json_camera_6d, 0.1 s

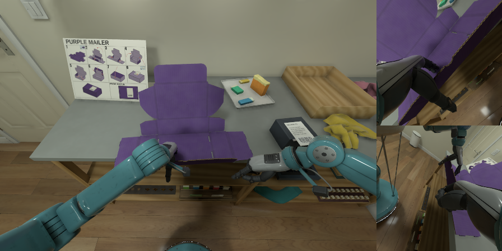R 217 181 518, -6 71 70, -95 -26 18, 0, tips 33 79 94, 29 106 124, 5 40 67. L -63 145 572, -1 72 69, -11 69 -72, 96, tips 15 12 123, 21 -106 124, 4 -105 125. Base. Head 0 49. Camera 1347, 0 -66 -75
{"right": {"position": [0.217, 0.181, 0.518], "rotation": [-0.311, 0.655, -0.689, -0.948, -0.263, 0.178], "gripper": 0.000, "thumb": [0.033, 0.079, 0.094], "index": [0.029, 0.106, 0.124], "middle": [0.005, 0.040, 0.067]}, "left": {"position": [-0.063, 0.145, 0.572], "rotation": [0.994, 0.081, -0.073, -0.109, 0.688, -0.717], "gripper": 0.096, "thumb": [0.015, 0.012, 0.123], "index": [0.021, -0.106, 0.124], "middle": [0.004, -0.105, 0.125]}, "base": [0.000, 0.000, 0.000], "head": [0.000, 0.849]}

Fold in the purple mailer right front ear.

{"right": {"position": [0.217, 0.181, 0.520], "rotation": [-0.311, 0.654, -0.689, -0.948, -0.262, 0.179], "gripper": 0.000, "thumb": [0.033, 0.078, 0.095], "index": [0.029, 0.110, 0.122], "middle": [0.005, 0.040, 0.064]}, "left": {"position": [-0.064, 0.150, 0.577], "rotation": [0.994, 0.084, -0.077, -0.113, 0.664, -0.739], "gripper": 0.095, "thumb": [0.015, 0.012, 0.123], "index": [0.021, -0.106, 0.124], "middle": [0.004, -0.115, 0.124]}, "base": [0.000, 0.000, 0.000], "head": [0.000, 0.849]}
